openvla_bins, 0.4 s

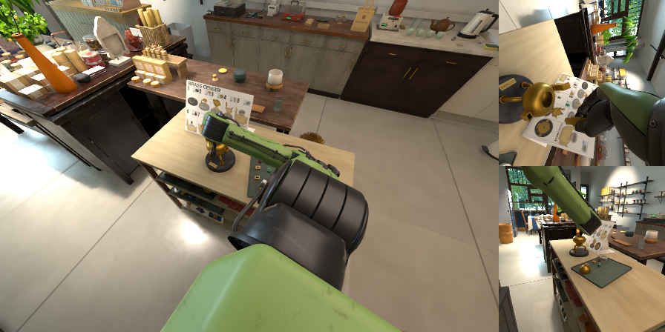R -115 -164 702, 39 -10 91, -83 -47 31, 2, tips 15 39 124, 24 56 126, 7 57 125, -10 43 56. Base. Head -58 54. Camera 748, 0 -59 -81

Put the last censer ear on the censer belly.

128 147 154 128 128 128 0 128 128 128 128 128 128 128 128 128 128 128 128 128 128 128 128 128
